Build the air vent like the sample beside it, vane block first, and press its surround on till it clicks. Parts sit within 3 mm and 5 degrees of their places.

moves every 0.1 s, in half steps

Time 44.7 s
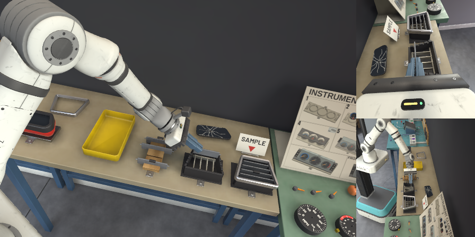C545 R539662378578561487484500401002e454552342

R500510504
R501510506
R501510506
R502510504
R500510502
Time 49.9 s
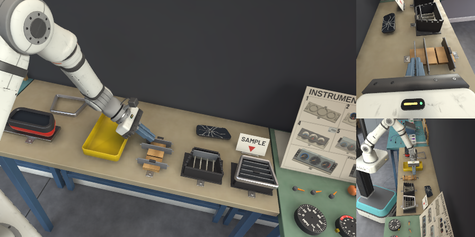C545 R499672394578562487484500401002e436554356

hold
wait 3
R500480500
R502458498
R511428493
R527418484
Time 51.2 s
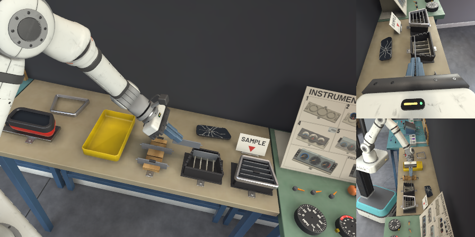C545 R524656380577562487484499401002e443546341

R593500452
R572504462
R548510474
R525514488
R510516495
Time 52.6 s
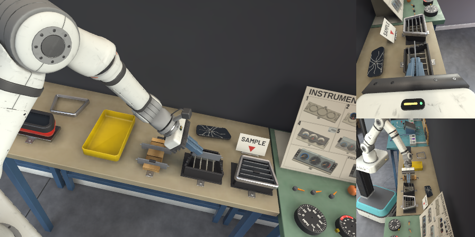C545 R539659373577562487484500401002e453549338

R500510500
R500512500
R500512500
R500510500
R500510502
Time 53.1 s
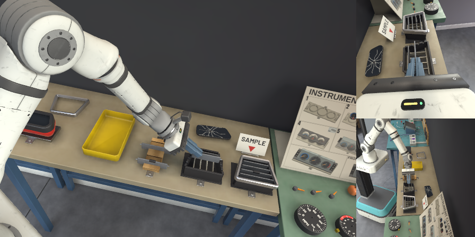C545 R539662373577562487484500401002e455550339

R501510506
R501510506
R501508506
R500508504
R500510502
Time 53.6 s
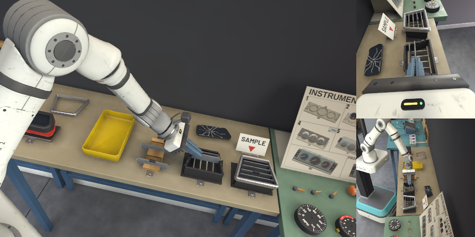C545 R539665375577562487484500401002e456552341

R500512500
R500512498
R500508500
hold
hold
R500502500500500500510
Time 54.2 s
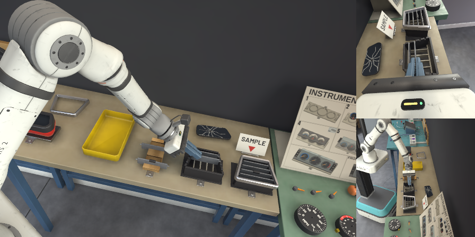C545 R539667375577562487484500401002e457553342

R500502500500500500507
hold
hold
hold
hold
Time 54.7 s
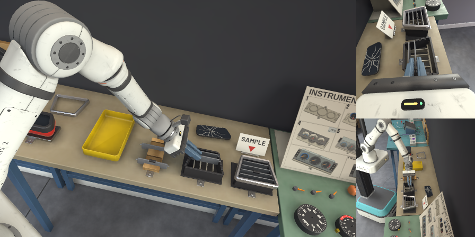C545 R539667375577562487484499401008e457554342

hold
hold
R492480499
R484462501502500500508
R464456499
R442468495500500500500
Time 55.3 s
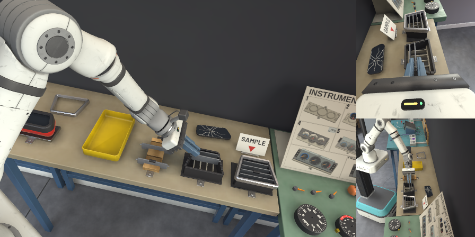C545 R537662375578562488484500401008e453549340

R412486492
R387500488
R373508485
R373510483
R389510486500500500500
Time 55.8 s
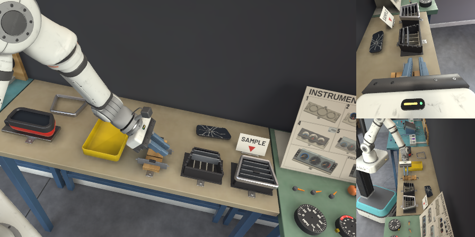C545 R508660372578562487484500401016e438542339

R409514490
R436520494
R460526496
R478524500
R488520501
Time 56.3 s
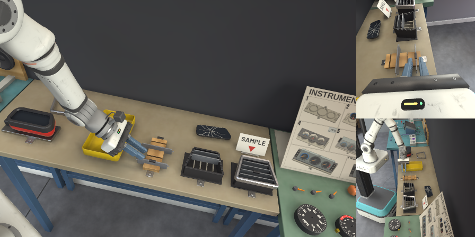C545 R493665370578562488484500401016e432543343

R494512501
hold
hold
hold
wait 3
R508512499
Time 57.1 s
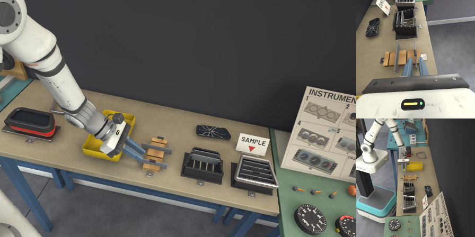C545 R492667371578562487484500401016e432544344

R514524497
R516528497
R512520499
R506510499
hold
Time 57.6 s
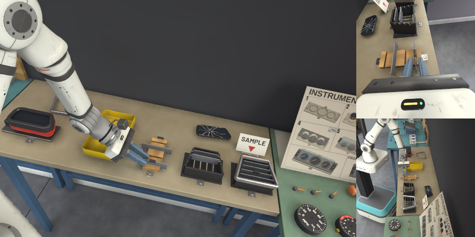C545 R495672370578562487484500401016e436547348

hold
hold
hold
R500500500500500500484
hold
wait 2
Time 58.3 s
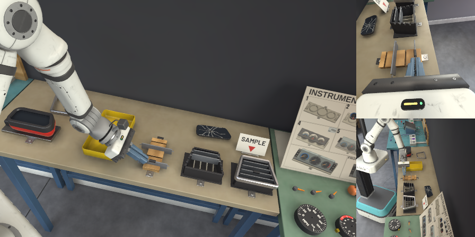C545 R495672370578562487484500401002e436547348

hold
hold
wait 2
R500480500
R502458498
R510430497
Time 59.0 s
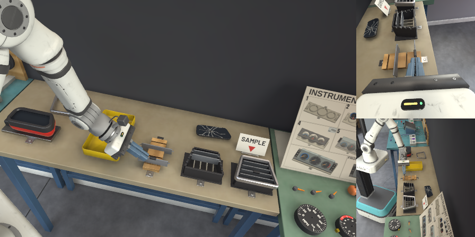C545 R495666370578562487484500401002e434545345

R526420498
R564438498
R601470497
R623492497
R625498497
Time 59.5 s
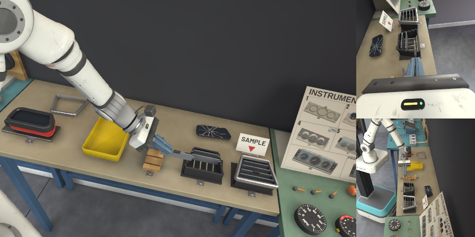C545 R517656370577562487484500401002e439541334

R615498496
R601500497
R576504499
R552510499
R526516498
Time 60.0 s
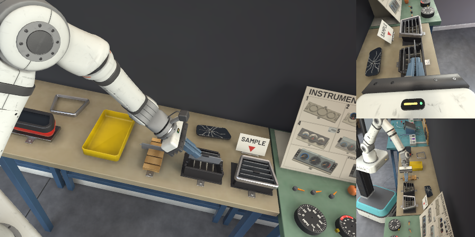C545 R537657369578562487484500401002e451546334

R510516501
R502510502
hold
R500500500
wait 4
R500502500
R500506500
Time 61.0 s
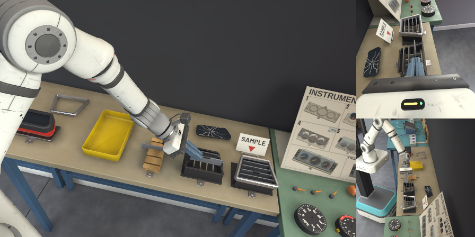C545 R538659369578562488484500401002e453547336

R500510500
R500512500
R498512500
R500510500
R500510502
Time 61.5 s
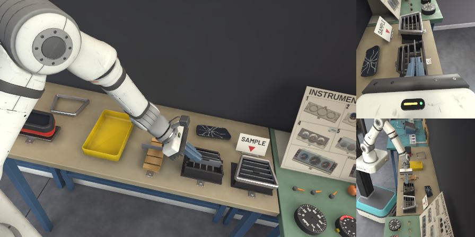C545 R538662369578562487484500401002e454549337

R501508506
R501508508
R501508506
R500510502
R500512500
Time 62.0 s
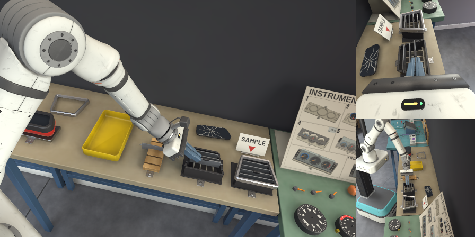C545 R538665370578562488484500401002e455551339

R500512500
R500510500
R500508500
hold
hold
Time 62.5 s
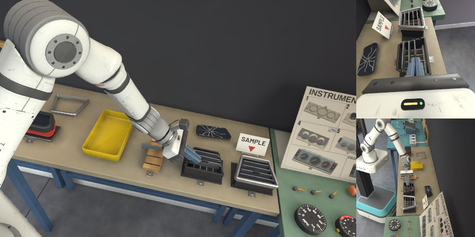C545 R538667370578562487484500401002e456552340

R500502500500500500510
R500502500500500500507
hold
hold
hold
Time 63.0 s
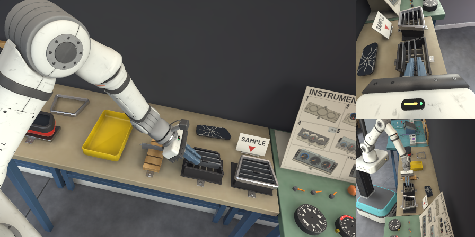C545 R538667370578562487484500401008e457552340

hold
R494480499
R484462501500500500508
R465456509
R446466519
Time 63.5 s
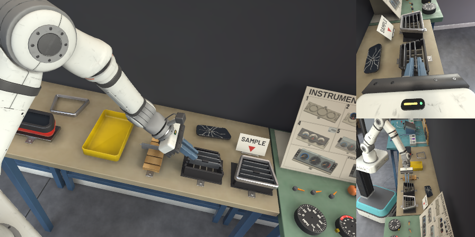C545 R533660371578562488484500401013e452548338

R419484533
R396500541
R382508546
R384508546
R396510539
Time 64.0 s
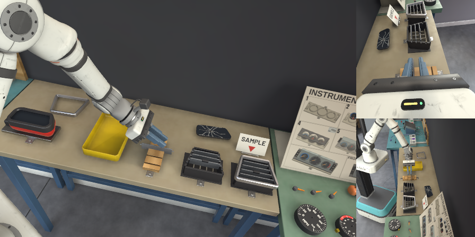C545 R506660382578561488484500401016e439545343

R415512533
R442520523
R465524513
R479526506
R488520503
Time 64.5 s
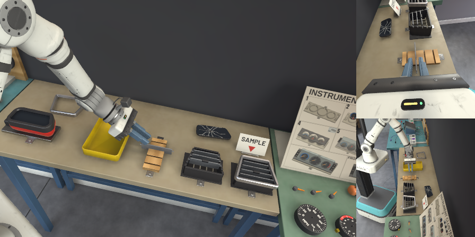C545 R495666386578561487484500401016e432548349

R494512501
hold
hold
hold
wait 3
R508512499
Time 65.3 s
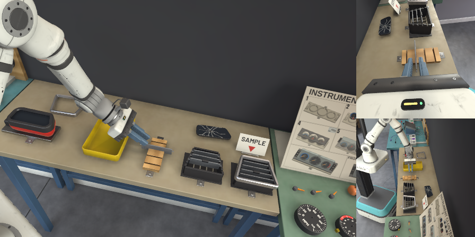C545 R494667386578562487484500401016e432548351

R516524497
R518528498
R512520497
R506510497
hold
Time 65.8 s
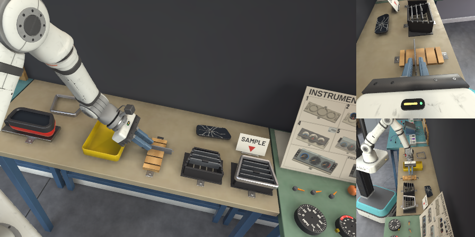C545 R498672386578562487484500401016e435552353

hold
hold
hold
R500498500500500500484
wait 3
R500500500
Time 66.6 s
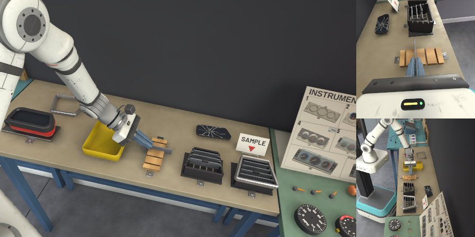C545 R498672386578562487484500401002e436552353

hold
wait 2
R500480500
R502458498
R511428493
R526418482
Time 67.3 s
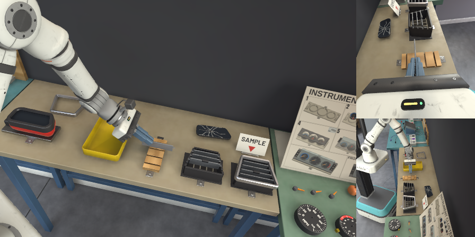C545 R498664385578562488484500401002e434547348

R559438465
R593470448
R612494442
R612498442
R601500443
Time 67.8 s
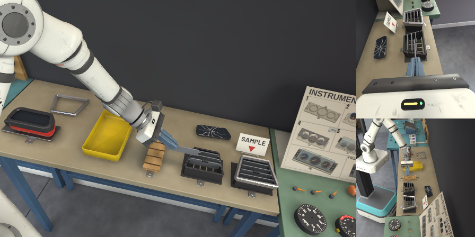C545 R520656373577562487484500401002e443543336

R593500448
R572504460
R548508474
R525514488
R510516495
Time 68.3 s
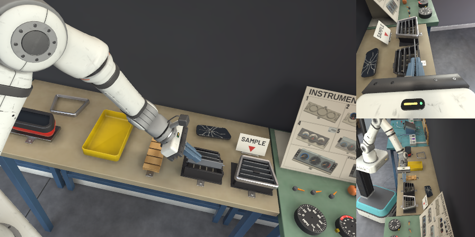C545 R537657364578562487484500401002e452545333

R502512498
hold
hold
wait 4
R500502500
R500506500
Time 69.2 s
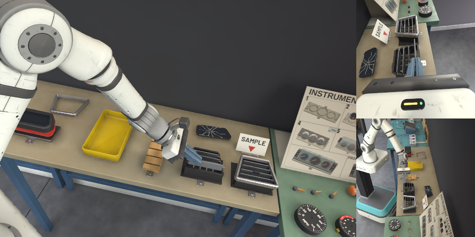C545 R537659364578562487484500401002e453546333

R502510502
R502510502
R500510502
R500510500
R500510502
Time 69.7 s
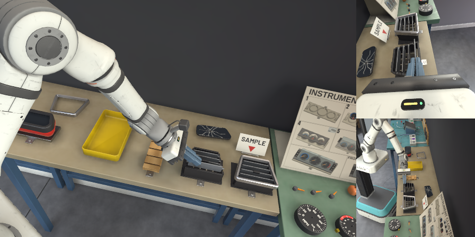C545 R537662365578562487484500401002e454547335

R502510504
R501510506
R499510506
R500508504
R500508502
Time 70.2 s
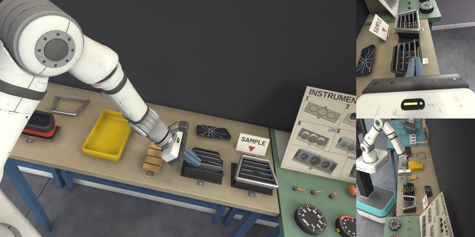C545 R537665366578562487484500401002e455549337

R500510500
R500512500
R500510500
hold
hold
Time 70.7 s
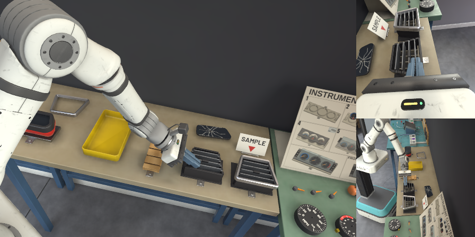C545 R537667366578562487484500401002e456550338

R500500500
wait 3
R500500500500500500510
R500500500500500500506
hold
hold
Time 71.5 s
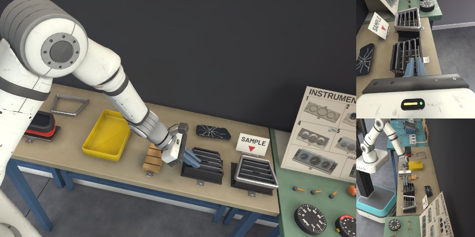C545 R537667366578562488484500401006e456550338

hold
hold
hold
hold
R494482501
R486466503500502500540
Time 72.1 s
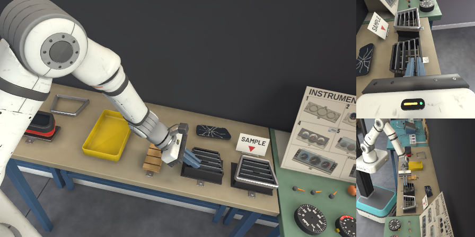C545 R537666366578562487484500401006e456550337

R471458508500510504540
R459464512501524508540
R442480523505540514540
R427496532508554521540
R416506539512562523540
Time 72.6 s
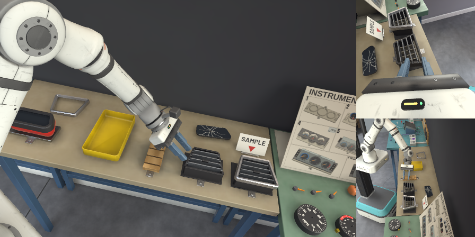C545 R525658370567569471459501409036e448547339

R410508542514566523540
R408506542516566522540
R410504544518566520540
R412504546519568516540
R409504548519568514540
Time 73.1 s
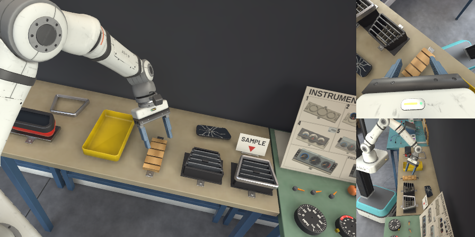C545 R503660381531583454416501446079e445551347

R409504548517570510500
R409502550516570505500
R411502550512572503500
R411500552508572503500
R409500550502572500500
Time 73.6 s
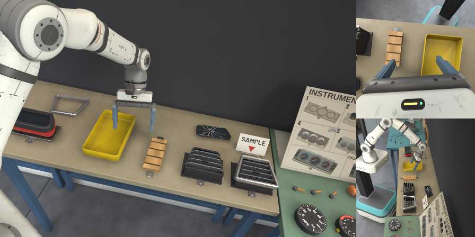C545 R479660394498590456400500504110e443554352

R409500550498572500500
R409500552494572503500
R411498552492572505500
R411500550487570509500
R411498550485570511500
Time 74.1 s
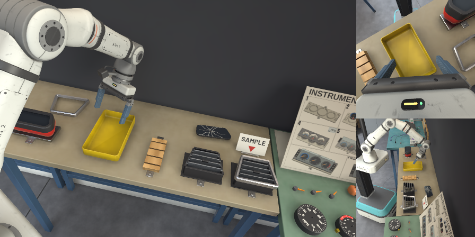C545 R456660408469587461421500561110e441558358

R413498553484570517500
R413496553486568519500
R415496553488568521500
R417496555490568523500
R421500555492566523500
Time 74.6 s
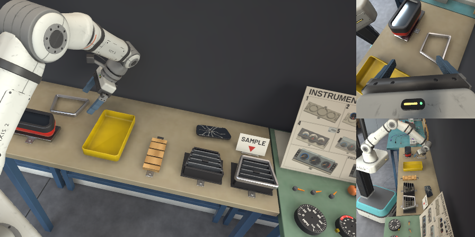C545 R434659422437575480469500595110e440562362

R427504552496562522500
R440512543498550518500
R457522530499538514500
R474536520499524510500
R485540511499514506500
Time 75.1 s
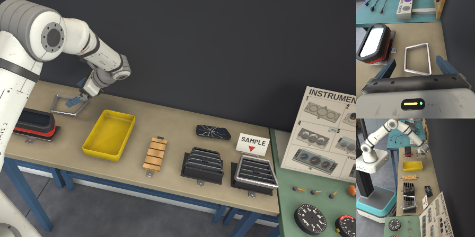C545 R420663432424565505507500600110e438562363

R493534505500508502500
R500524502
R500512500
hold
hold
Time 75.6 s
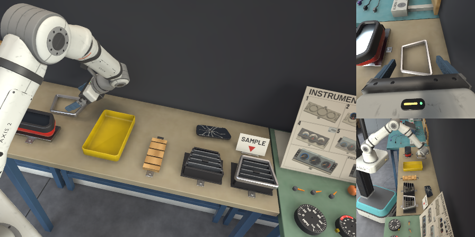C545 R419668432424564508511500599110e439565365

hold
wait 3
R490510499
R480522498
R474528500
R474526500
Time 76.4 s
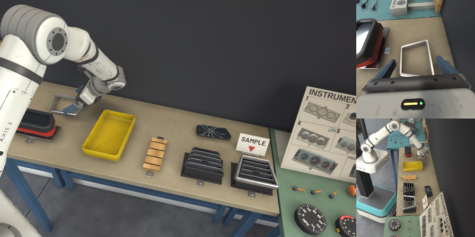C545 R416672432424564508511500599110e438566366

R478524502
R480520502
R484516503
R488512501
R494506499
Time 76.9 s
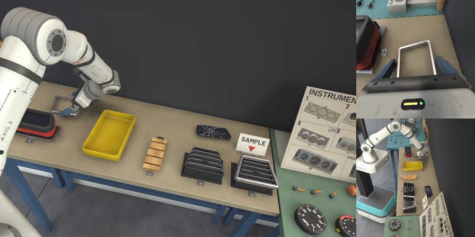C545 R411677433424564508511500599110e436568369

R498502500
hold
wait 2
R500500500500498500480
hold
hold
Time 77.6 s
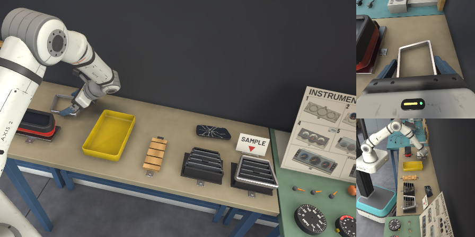C545 R411677433424564507510500600102e436569369

hold
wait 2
R500478498
R500452498
R507420495500496498500
R519402486501486494500
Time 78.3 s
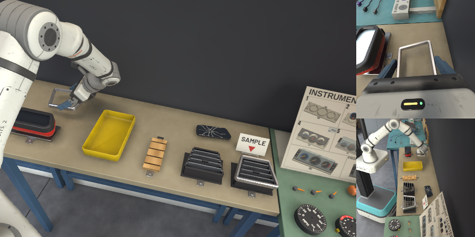C545 R412666432424565506508500600102e435564366

R549408470501466488500
R576430453502446480500
R597458444502434476500
R603474443506432474500
R605482443508430477500
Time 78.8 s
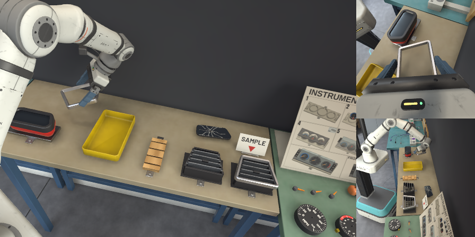C545 R433652420442578476460499592102e437558360

R605482445512430477500
R607484447514430479500
R607484447516430481500
R609488449515428485500
R609490449513426489500
